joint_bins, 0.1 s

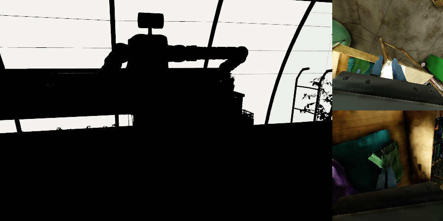R joints 49 28 -89 111 52 -57 85, 541 124 735, 2 47 -88, 4 88 48, 3. L joints 108 83 -121 129 73 -69 -27, 589 451 999, 22 -2 -97, 94 25 21, 26. Torso joints 754. Base. Camera 2051 -315 1282, -95 22 -23, 22 97 1

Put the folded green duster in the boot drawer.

126 131 129 128 130 135 124 0 128 128 128 128 128 128 128 60 128 128 128 128
